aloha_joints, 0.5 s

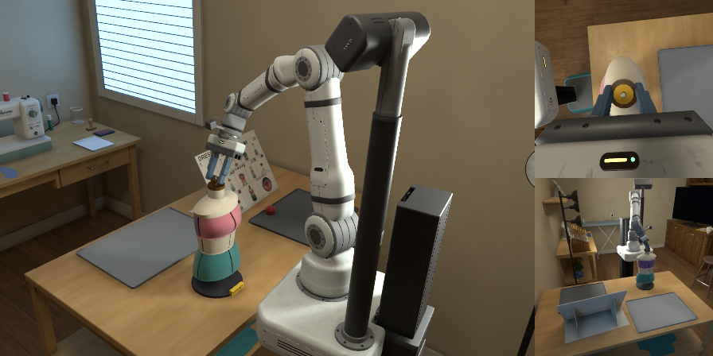R joints 22 9 116 30 67 -120, 466 -51 385, 4 47 -88, 100 -10 0, 37. Torso joints 599. Base. Camera -305 964 977, 46 -78 -42, -86 -52 4
[0.376, 0.152, 2.017, 0.516, 1.172, -2.103, 0.33, 0.599, 0.000, 0.000, 0.000]

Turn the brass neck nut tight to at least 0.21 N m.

[0.219, 0.326, 1.775, 0.168, 1.507, -2.831, 0.33, 0.599, 0.000, 0.000, 0.000]
